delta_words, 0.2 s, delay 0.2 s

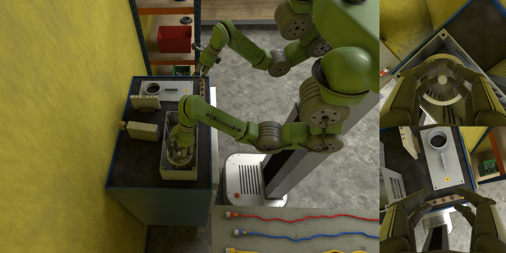R 19 745 807, -39 91 11, 25 -1 97, 47, tips 18 -31 146, 18 32 146, -18 31 146, -18 -32 146. L -79 819 406, -27 93 -25, -69 -1 72, 14, tips 19 15 147, 18 -15 147, -18 -16 147, -18 16 147. Base. Camera 926, -3 83 55, 100 3 0

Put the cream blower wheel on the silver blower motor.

R right 0 open 1t500500500i500500500m500500500r500501500 L down 6 open 17t500509500i500492500m500504495r500498496 B500500500
